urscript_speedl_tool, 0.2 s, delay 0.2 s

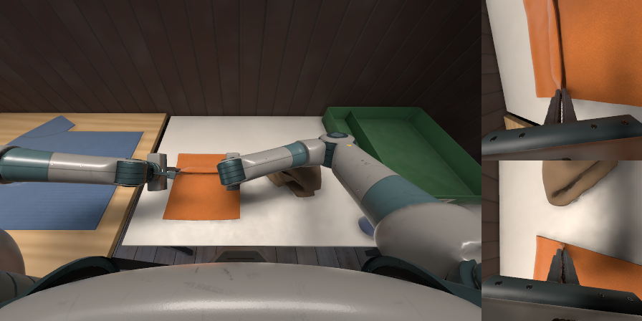R -28 607 373, 0 85 53, 1 53 -85, 4. L -281 607 370, 10 84 53, 4 53 -85, 4. Base. Head 0 54. Camera 637, 0 82 58, 100 0 0

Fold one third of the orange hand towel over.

speedl(in_tool([-0.001, 0.054, -0.040, -0.27, 0.00, 0.00]), a=5) # right
rq_move(186) # right
speedl(in_tool([0.002, 0.054, -0.040, -0.28, -0.05, -0.01]), a=5) # left
rq_move(183) # left
set_base([0.000, 0.000, 0.00])
set_head([0.00, 0.00])
